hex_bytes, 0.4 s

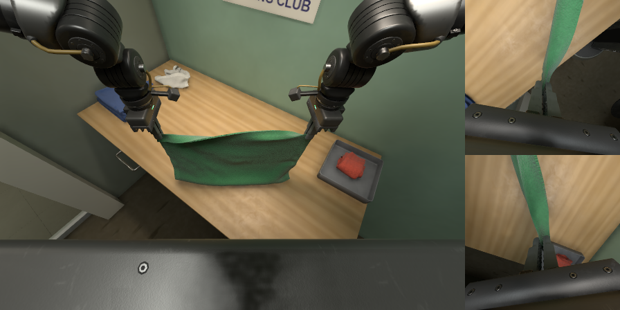R 238 406 337, 0 100 -1, 0 1 100, 6. L -230 406 338, 0 100 0, 0 0 -100, 4. Base. Head 0 57. Camera 1532, 0 84 54, 100 0 0

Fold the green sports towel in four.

800971899800800800EFE80568F8A8800800800FC5800800800800800
